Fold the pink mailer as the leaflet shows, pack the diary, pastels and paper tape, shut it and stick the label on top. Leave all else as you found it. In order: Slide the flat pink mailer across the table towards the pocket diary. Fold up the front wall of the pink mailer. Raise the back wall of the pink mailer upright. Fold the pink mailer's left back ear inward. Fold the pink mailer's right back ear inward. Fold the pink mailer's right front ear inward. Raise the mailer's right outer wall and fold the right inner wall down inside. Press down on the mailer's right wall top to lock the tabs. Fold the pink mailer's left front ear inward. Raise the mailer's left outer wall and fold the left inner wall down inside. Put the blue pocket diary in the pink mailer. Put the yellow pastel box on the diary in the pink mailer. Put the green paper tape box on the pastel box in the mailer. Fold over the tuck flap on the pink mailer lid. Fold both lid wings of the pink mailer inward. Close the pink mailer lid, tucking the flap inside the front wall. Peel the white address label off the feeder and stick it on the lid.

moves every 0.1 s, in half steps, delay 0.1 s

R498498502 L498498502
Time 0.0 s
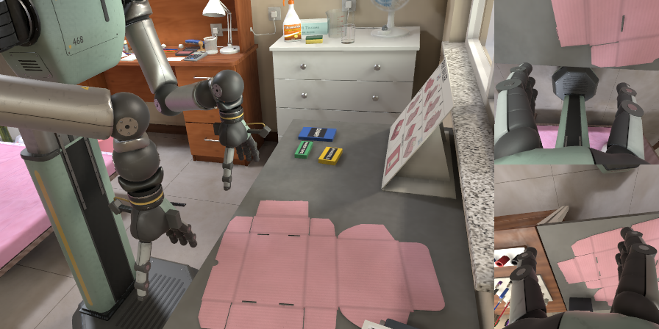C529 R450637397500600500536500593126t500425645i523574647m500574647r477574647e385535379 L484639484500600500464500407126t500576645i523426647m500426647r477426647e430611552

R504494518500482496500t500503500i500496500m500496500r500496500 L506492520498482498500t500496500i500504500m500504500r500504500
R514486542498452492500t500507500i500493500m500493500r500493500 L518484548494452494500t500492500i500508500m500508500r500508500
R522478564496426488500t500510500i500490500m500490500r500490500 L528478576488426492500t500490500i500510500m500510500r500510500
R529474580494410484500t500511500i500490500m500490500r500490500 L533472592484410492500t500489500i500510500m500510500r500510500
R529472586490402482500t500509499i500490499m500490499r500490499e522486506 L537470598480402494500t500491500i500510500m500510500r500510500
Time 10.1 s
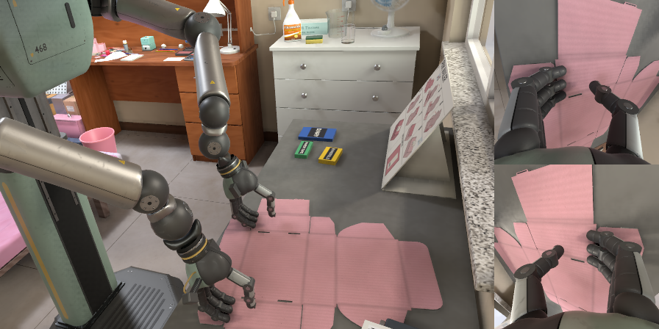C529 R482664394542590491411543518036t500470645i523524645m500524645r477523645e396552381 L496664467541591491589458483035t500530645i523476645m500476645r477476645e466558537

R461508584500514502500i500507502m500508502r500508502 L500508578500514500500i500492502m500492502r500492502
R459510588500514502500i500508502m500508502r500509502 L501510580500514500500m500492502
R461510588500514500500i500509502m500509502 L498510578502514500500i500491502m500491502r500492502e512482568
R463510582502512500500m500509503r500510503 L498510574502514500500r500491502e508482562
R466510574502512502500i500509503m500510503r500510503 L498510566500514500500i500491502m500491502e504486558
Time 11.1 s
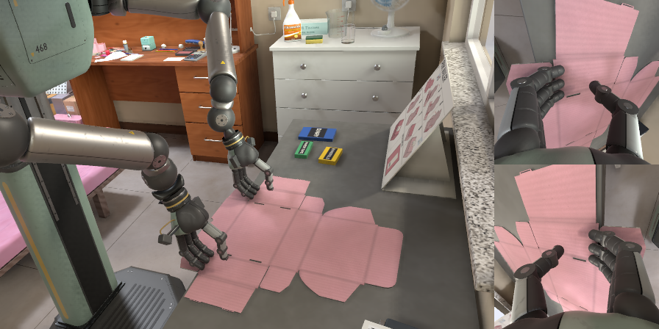C529 R467663430539590483417543536041t500470645i523529647m500529647r477528647e401559388 L497663498539591483583458465040t500530645i523471647m500471647r477471647e472548569

R494450502i500501499m500501499r500502499e502474490 L498454492502508500500i500499500m500501500r500501500
R480452508500500494500i500495498m500494498r500494498e494476484 L502458462508532502500i500505498m500506499r500505499
R462464514502500490500i500493498m500493498r500492498e480488480 L506472432518558504500i500507498m500507499r500506499
R450476516502498488500e470496476 L509484402522580506500m500505499r500505499
R444480518502496486500m500497500 L511488384522596506500e497484390
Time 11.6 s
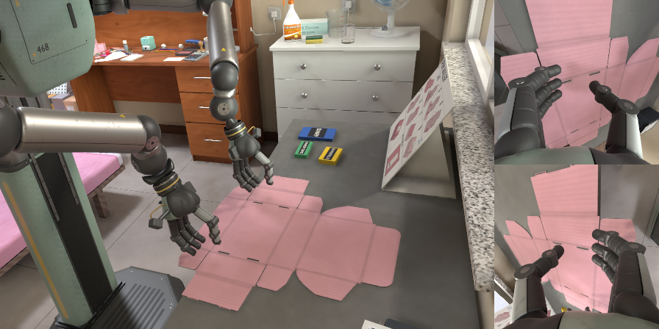C529 R463653433542589484418545536043t500470645i523531647m500531647r477531647e398555384 L497655491533592481573462444042t500530645i523469647m500469647r477469647e474541564

R440482522502496484500 L513488380518602506500e487498390
R442484522502498484500 L511490386512600506500
R454486520502498486500 L507490408506582504500
R462492516500498490500 L506492428502566500500
R480494510500498494500 L502494464500536500500
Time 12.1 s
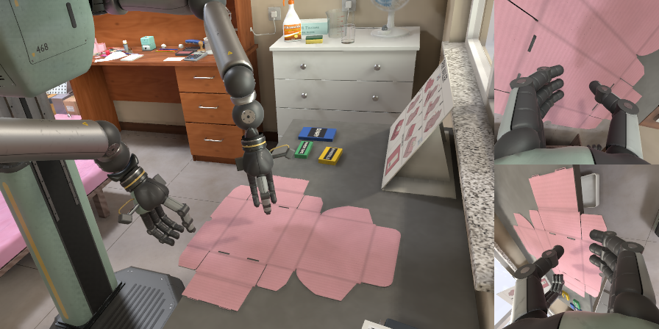C529 R449649438555583487424556535040t500470645i523528646m500528647r477528647e388555378 L500653460509597477502476403040t500530645i523472647m500472647r477472647e470539535

L500498490
hold
hold
R486510524498500494500 L490510494500514496500e494520494
R474522546496502488500 L480520484500530492500e492532484
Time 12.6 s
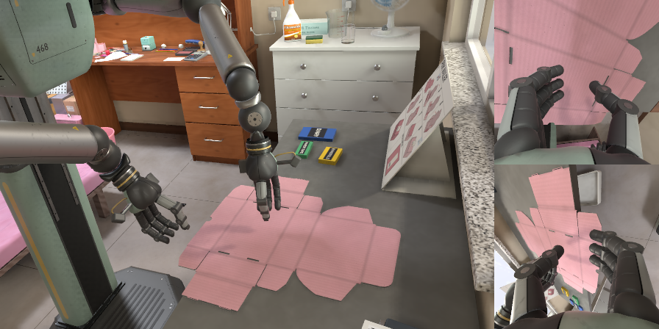C529 R447648439557581487426557534040t500470645i523528646m500528647r477528647e387555377 L501652455505597476487476404040t500530645i523472647m500472647r477472647e468539529

R474530556494502486500 L476528480502536492500e482530478
R484536556492502484500 L480530482502532492500e482532470
R504556556490502480500 L488536492500520494500e484536480
R520570560490502478500 L494538500e486538486
R526562550494500482500 L500536504
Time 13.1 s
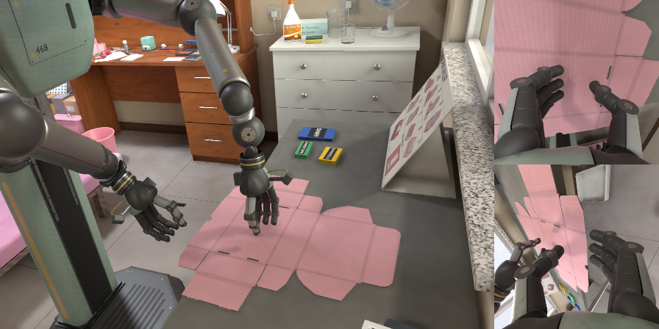C529 R443658452567572481435569531040t500470645i523528646m500528647r477528647e409558396 L496660450504597476460479411040t500530645i523472647m500472647r477472647e465547525

R524546532496500488500 L496532502500500500500
R536526504 L494522498
R550514482 Lr500496503
R550504476 Lr500495503
R534496484 Lr500494504
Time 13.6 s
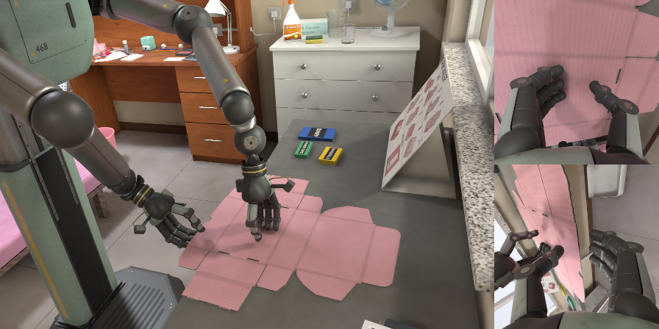C529 R453669458574564478443577529040t500470645i523528646m500528647r477528647e417565411 L497665451505597477460480411039t500530645i523472647m500473646r477476644e462551522

R516480494502500504500 Lr500493504
R506464498504500508500 Lr500492505
R504456500506498510500
R508456498506498514500 Lm500499501r500491505
R518458496512498520500r500497499 Lr500490505
